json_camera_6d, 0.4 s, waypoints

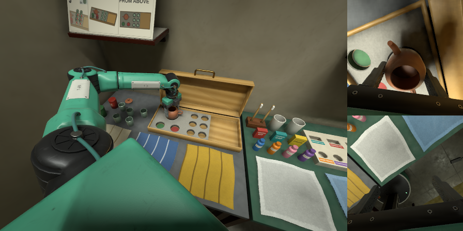R 534 188 268, 0 70 72, 73 49 -47, 110. L -9 -24 819, 0 70 71, 72 -49 49, 77. Base. Head 43 46. Camera 629, 0 -70 -72
{"right": {"position": [0.534, 0.188, 0.268], "rotation": [0.681, -0.525, 0.510, 0.732, 0.489, -0.474], "gripper": 0.110}, "left": {"position": [-0.009, -0.024, 0.819], "rotation": [-0.692, -0.513, 0.507, 0.722, -0.493, 0.485], "gripper": 0.077}, "base": [0.000, 0.000, 0.000], "head": [0.749, 0.801]}

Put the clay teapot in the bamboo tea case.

{"right": {"position": [0.534, 0.187, 0.268], "rotation": [0.681, -0.525, 0.510, 0.732, 0.489, -0.474], "gripper": 0.110}, "left": {"position": [-0.009, -0.014, 0.829], "rotation": [-0.692, -0.514, 0.508, 0.722, -0.494, 0.485], "gripper": 0.074}, "base": [0.000, 0.000, 0.000], "head": [0.749, 0.801]}
